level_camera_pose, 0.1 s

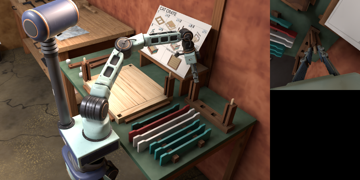R 372 800 1241, 33 94 -7, 21 0 98, 25. Base. Camera 1001, 0 58 81, 100 0 0
R593700560533594493521500598025 B500500500

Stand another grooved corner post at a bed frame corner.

R593700560533594493521500598001
